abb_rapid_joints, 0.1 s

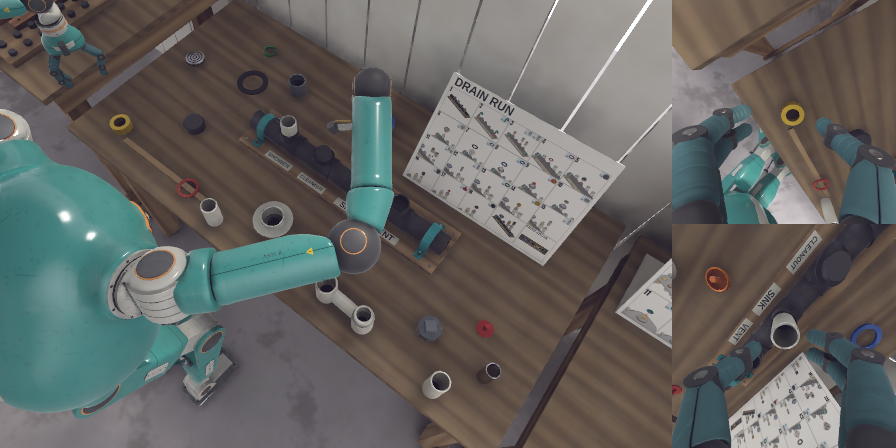R joints 106 71 -57 82 92 -101 -8, 593 -289 192, 3 3 -100, 71 71 4, 50, tips 0 -34 145, 12 33 146, -12 33 147. L joints 104 123 -76 124 -73 81 -4, 363 437 163, 0 -1 -100, 87 -50 0, 71, tips 0 45 145, 12 -44 146, -12 -44 147. Torso joints 352. Base. Camera 54 -629 1101, 36 28 -89, 62 -78 1
T_ROB_R: MoveAbsJ [106.2,70.6,-57.0,82.5,92.4,-101.0,-7.8], vmax, fine, tool0;
T_ROB_R: g_MoveTo 50.0;
T_ROB_R: Set_thumb [0.0,-33.9,145.5];
T_ROB_R: Set_index [11.5,33.0,146.5];
T_ROB_R: Set_middle [-11.5,33.4,146.7];
T_ROB_L: MoveAbsJ [104.3,123.0,-76.2,124.0,-72.8,81.3,-4.0], vmax, fine, tool0;
T_ROB_L: g_MoveTo 71.3;
T_ROB_L: Set_thumb [0.0,44.5,145.1];
T_ROB_L: Set_index [11.5,-43.9,146.3];
T_ROB_L: Set_middle [-11.5,-44.0,146.5];
Set_torso [352.2];
Set_base [0.0,0.0,0.0];

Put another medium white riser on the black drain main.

T_ROB_R: MoveAbsJ [104.5,71.9,-56.0,90.4,93.5,-100.2,-1.4], vmax, fine, tool0;
T_ROB_R: g_MoveTo 57.2;
T_ROB_R: Set_thumb [0.0,-37.8,145.5];
T_ROB_R: Set_index [11.5,37.0,146.5];
T_ROB_R: Set_middle [-11.5,37.2,146.7];
T_ROB_L: g_MoveTo 71.8;
T_ROB_L: Set_thumb [0.0,44.8,145.1];
T_ROB_L: Set_index [11.5,-44.2,146.2];
T_ROB_L: Set_middle [-11.5,-44.3,146.5];
